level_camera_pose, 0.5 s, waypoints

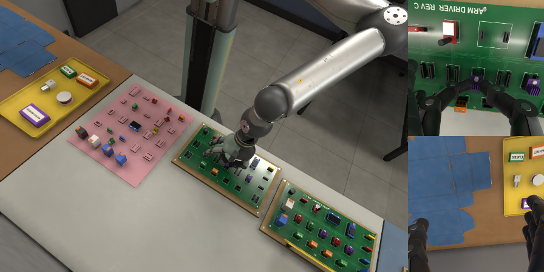R -620 395 742, 0 100 0, 82 0 -57, 126, tips 0 -75 145, 23 74 147, 0 74 147, -23 74 147. L 172 676 342, -6 100 4, 85 7 -52, 6, tips 0 12 144, 23 -82 144, 0 -11 146, -23 -78 145. Base. Camera 728, 11 84 54, 99 -13 0
R345599436500600500582500443126t500500500i500500500m500500500r500500500 L543669336494600504585507448006t500500500i500500500m500500500r500500500 B500500500

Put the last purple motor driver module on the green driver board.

L543672336494600504585507448000t500481490m500531482
